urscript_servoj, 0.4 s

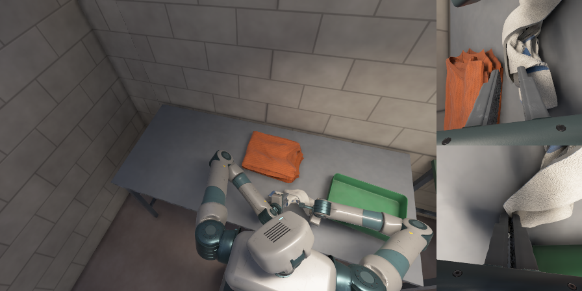R joints 59 41 -94 129 -135 88 10, 448 -172 15, 20 -4 -98, 96 -17 21, 4. L joints 72 18 -119 138 4 -97 40, 470 -7 111, 72 -28 -64, -69 -16 -71, 26. Torso joints 774. Base. Camera -81 68 1342, 52 26 -81, 32 -94 -10
servoj([1.0345, 0.7154, -1.6474, 2.2469, -2.3635, 1.5396, 0.1809]) # right
rq_move(246) # right
servoj([1.2527, 0.3120, -2.0707, 2.4054, 0.0743, -1.6947, 0.7006]) # left
rq_move(203) # left
set_torso([0.774])
set_base([0.000, 0.000, 0.0000])

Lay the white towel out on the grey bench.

servoj([1.0481, 0.7304, -1.6311, 2.2506, -2.3179, 1.5256, 0.1641]) # right
rq_move(252) # right
servoj([1.2843, 0.3597, -2.0635, 2.4453, 0.0807, -1.6310, 0.7211]) # left
set_base([0.000, 0.000, 0.0003])
